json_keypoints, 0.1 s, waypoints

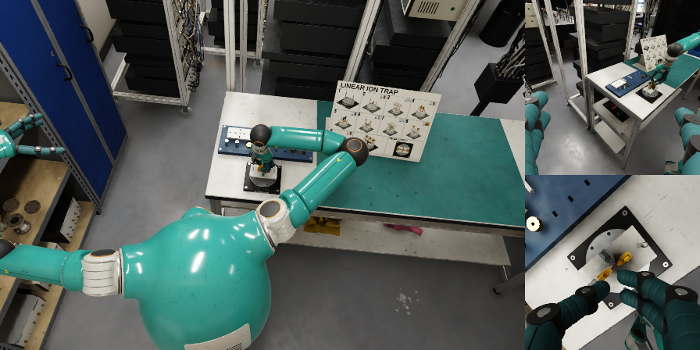R 366 -318 123, 17 -12 -98, -86 -50 -9, 8, tips 0 -11 144, 12 13 145, -12 14 146. L 418 318 450, 35 -87 -34, -92 -38 2, 126, tips 0 75 145, 12 -74 147, -12 -74 147. Base. Camera -393 -2 1272, 51 -22 -83, -32 -95 5
{"right": {"points": [345.7, -303.1, 240.3, 378.3, -310.6, 124.3, 354.4, -324.6, 121.8], "thumb": [0.0, -11.2, 143.9], "index": [11.5, 12.9, 145.4], "middle": [-11.5, 14.5, 146.1]}, "left": {"points": [375.7, 422.3, 491.0, 350.6, 289.8, 451.6, 485.6, 345.6, 448.7], "thumb": [0.0, 75.1, 145.4], "index": [11.5, -74.1, 146.5], "middle": [-11.5, -74.1, 146.5]}, "base": [0.0, 0.0, 0.000]}

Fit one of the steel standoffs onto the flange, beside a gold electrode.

{"right": {"points": [406.5, -293.1, 260.8, 434.7, -301.0, 143.2, 403.0, -311.6, 141.1], "thumb": [0.0, -16.1, 145.3], "index": [11.5, 13.4, 145.4], "middle": [-11.5, 15.0, 146.1]}, "left": {"points": [376.0, 422.3, 490.7, 351.5, 289.7, 451.2, 486.2, 346.2, 448.3]}, "base": [0.0, -0.2, 0.000]}
